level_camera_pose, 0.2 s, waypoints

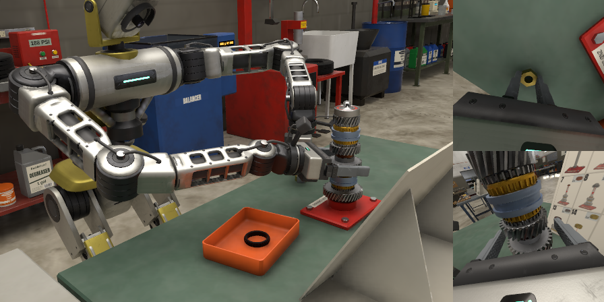R 261 343 887, 98 15 16, 17 1 -99, 100. L 180 442 1056, -1 100 0, -18 0 -98, 29. Base. Camera 1217, -1 33 94, 100 4 0
R565586472598515516517501401100 L545610514499600500482500402029 B500500500

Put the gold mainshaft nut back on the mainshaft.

R564586471598515516516500401100 L545610514499600500482500402019
